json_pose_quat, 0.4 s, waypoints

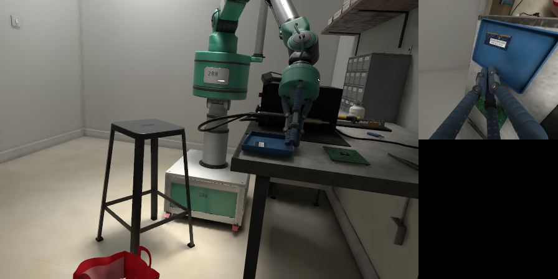R 1091 377 789, 67 -3 -74, -41 -85 -33, 4. Camera 1762 312 938, -95 -19 -24, -22 97 8
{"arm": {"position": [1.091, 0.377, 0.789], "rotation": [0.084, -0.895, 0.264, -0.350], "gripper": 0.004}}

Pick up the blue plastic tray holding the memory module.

{"arm": {"position": [1.090, 0.377, 0.849], "rotation": [0.083, -0.895, 0.264, -0.349], "gripper": 0.000}}
